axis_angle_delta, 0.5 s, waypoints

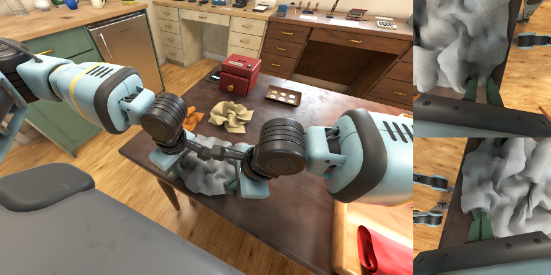R 402 39 22, 0 25 -97, 90 42 10, 2. L 386 198 13, 0 0 -100, -98 21 0, 18. Base. Head 25 50. Camera 219 32 422, 58 27 -77, 42 -91 0

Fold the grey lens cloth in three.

right position: 0.0 0.0 0.0; gripper: 0.2
left position: 0.4 -0.1 -0.4; rotation: -0.44 0.18 0.88 0.1; gripper: 0.6
